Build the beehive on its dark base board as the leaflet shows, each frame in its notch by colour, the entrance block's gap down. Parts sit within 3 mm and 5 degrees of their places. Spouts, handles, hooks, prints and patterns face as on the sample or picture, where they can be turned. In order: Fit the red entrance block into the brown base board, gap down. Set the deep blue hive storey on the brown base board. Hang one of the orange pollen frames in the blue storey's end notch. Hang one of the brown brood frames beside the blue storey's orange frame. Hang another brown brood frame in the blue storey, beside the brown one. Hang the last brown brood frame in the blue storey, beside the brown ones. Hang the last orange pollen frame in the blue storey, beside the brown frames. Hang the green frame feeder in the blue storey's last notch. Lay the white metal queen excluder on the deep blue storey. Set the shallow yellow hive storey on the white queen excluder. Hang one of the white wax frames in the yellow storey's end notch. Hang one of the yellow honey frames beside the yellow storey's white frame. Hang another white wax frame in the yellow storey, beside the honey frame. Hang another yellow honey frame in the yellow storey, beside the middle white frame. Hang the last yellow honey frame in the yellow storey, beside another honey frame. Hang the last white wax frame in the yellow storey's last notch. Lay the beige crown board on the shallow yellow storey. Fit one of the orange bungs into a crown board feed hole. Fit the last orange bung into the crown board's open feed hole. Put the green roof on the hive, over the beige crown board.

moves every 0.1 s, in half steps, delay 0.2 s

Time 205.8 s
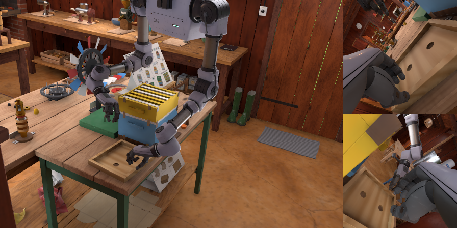C527 R442699602510591459580468449024t515527624i522566625m505566625r489540566l473537559e471639684 L476728554459591491580531449025t515473625i522433626m505434625r489460566l473462560e552641593

R501590498
R500584500
R500568500
R501546503
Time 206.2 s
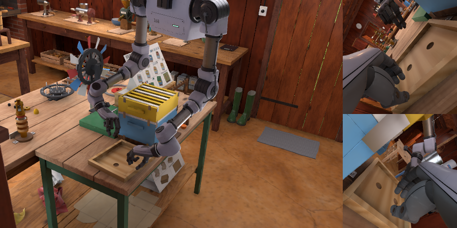C527 R442720602510590458580468450024t515527624i522566625m505566625r489540566l473537559e467640677 L476728554459591491580531449025t515473625i522433626m505434625r489460566l473462560e552641593

R501524503
hold
hold
hold
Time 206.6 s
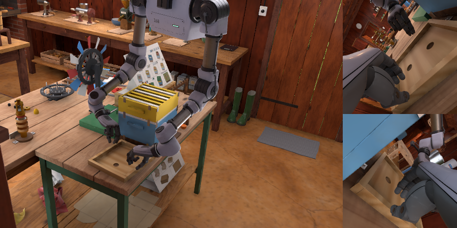C527 R442728602510590459580468449024t515527624i522566625m505566625r489540566l473537559e463641671 L476728554459591491580531449025t515473625i522433626m505434625r489460566l473462560e552641593

R500500500
hold
hold
R501500498
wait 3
R499520502 L500520500
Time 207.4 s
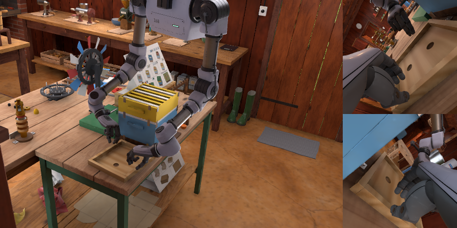C527 R442728602510591459580468449024t515527624i522566625m505566625r489540566l473537559e463641671 L476728554459591491580531449025t515473625i522433626m505434625r489460566l473462560e552641593

R499540502 L500540500
R498540499 L498540499
R498530499t500501500i500498500m500498500 L500532500t500497500i500502500m500502500
R499520502502500501500t500504500i500495500m500495500 L500520500t500493500i499506500m500505500
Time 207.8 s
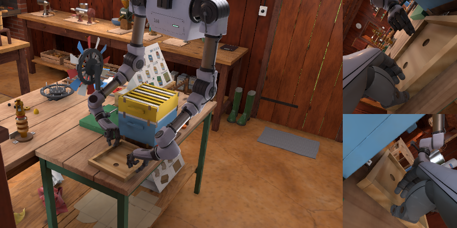C527 R442734602510591459580468449024t515527624i522566625m505566625r489540566l473537559e461641668 L476734554459591491580532449025t515473625i522433626m505434625r489460566l473462560e550641590

R500510500m500495500 L500508500m500505500
Rt500503501i500495500m500495500 Lt501495500i499506500m500505500
R503502499t501502501i500495500m500497500 Lt501501500i499506500m500501500
Rt501498501m500499500 L499502502t503486495i499507497m500507496r500500499l500500499
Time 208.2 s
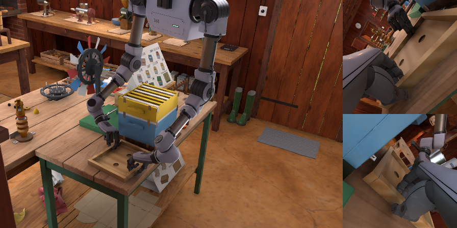C527 R442737602509591459580469449015t514532624i522562625m505562626r489540566l473537559e457640664 L476737554459591491580531449015t514468625i522439626m505438626r489460566l473462560e547641586

Rt502512496i500494497m500492496r500500499l500500499 Lt504472488i499513494m500514493r500500497l500500497
R502502501t504526489i499487494m500486493r500500497l500500498 Lt506462481i499517492m500518491
Rt505536482i499483492m500482490l500500497 Lt505467484i499516493m500516492r500500497l500500497
R500496500t505532485i499485494m500484492r500500497 L499496502t505471487i499514494m500515493r500500497l500500498
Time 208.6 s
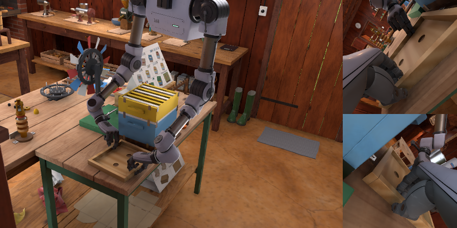C527 R442737602509591459580469449012t514533624i521559625m505560625r489540565l473537558e457640665 L476737554459591491580531449011t514465624i522441625m505439625r489460564l473462558e547641586

R501476498t504525489i499488495m500487493r500500497l500500498 L499478502t505475490i499512495m500513494l500500498
R501452498t504523490m500487494l500500498 L497452501r500500497l500500498
R503430499t504526488i499487495m500486493r500500497l500500498 L499430502t505471487i499514495m500515493l500500498
R501414498t505530486i499485494m500484492l500501498 L500414500t506467485i499516494m500516492r500499497l500499498
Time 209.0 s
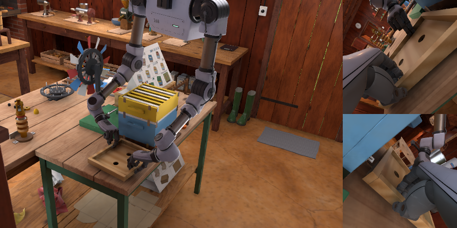C527 R442734602509591460580469449010t514534623i521559625m505560625r489540561l473537555e459641666 L476734554459591491580531449011t514465624i522441625m505439625r489460560l473462555e549641588

R501408498t505533483i499483493m500483491r500501497l500501498 L500406500t506464482i499518493m500518491l500499498
R501404498l500501498 L498402499i499518492r500499498l500499498
R500406500m500482491r500501498 L497406501r500499499
R501406498r500501498l500501499 L497406501t507465482r500499499l500499499
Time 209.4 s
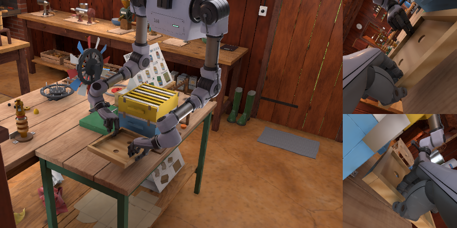C527 R442715602509591460580469449010t514535623i521559625m505560625r488541558l473538553e468640677 L476715554459591491580531449010t513465624i522441625m505439625r488459557l473461552e556640598

R501406498 L497406501
R501406498 L498404499
R501406498 L498406499
R499406496498498499500 L500406500t507466483i499517493m500517491
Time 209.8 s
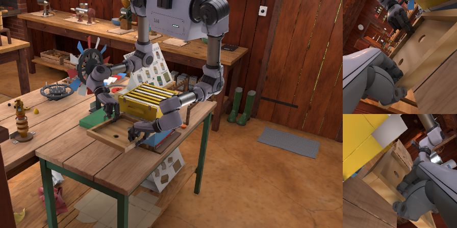C527 R442694602509591460580469449010t514535623i521558625m505560625r488542556l472539552e472639684 L476694554459591491580531449010t513465624i521441625m505440625r488458556l472460551e560639605

R494410487498494499500 L501410496502496501500
R489414477500492500500 L501414490501490503500
R487438472500490500500 L502440488501488503500
R486462474501490498500 L501462490502490501500
